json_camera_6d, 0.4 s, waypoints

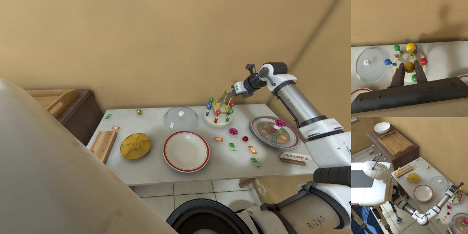R 309 -118 638, -17 20 97, 96 -16 21, 25. Base. Head 34 44. Camera 1332, 0 -72 -69
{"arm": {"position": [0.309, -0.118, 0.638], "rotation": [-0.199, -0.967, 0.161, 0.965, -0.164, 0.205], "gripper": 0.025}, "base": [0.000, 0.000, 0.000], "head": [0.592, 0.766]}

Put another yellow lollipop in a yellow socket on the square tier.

{"arm": {"position": [0.309, -0.110, 0.645], "rotation": [-0.199, -0.967, 0.162, 0.965, -0.164, 0.205], "gripper": 0.020}, "base": [0.000, 0.000, 0.000], "head": [0.592, 0.766]}
